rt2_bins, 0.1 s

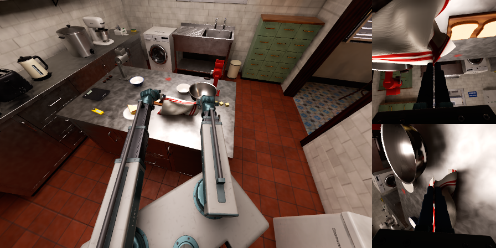R 577 -464 187, 64 -27 -72, -53 53 -66, 3. L 770 -265 210, 55 -56 -62, 71 70 0, 3. Camera 28 -39 815, 54 -31 -78, -49 -87 0

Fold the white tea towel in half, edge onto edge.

0 119 131 121 135 140 126 238 118 132 123 133 133 128 237
